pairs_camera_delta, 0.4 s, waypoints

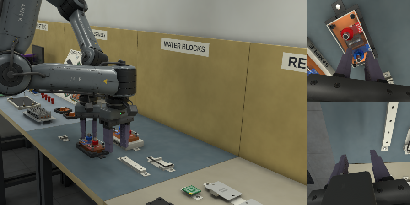R -113 130 1057, -3 97 25, 70 -16 70, 50. L -243 123 1303, -3 97 25, -100 -2 -3, 29. Base. Camera 505, 3 -97 -25

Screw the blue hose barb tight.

L: position x=+1 y=-30 z=-8 | base forward=+0 left=+0 turn_left=+0.0
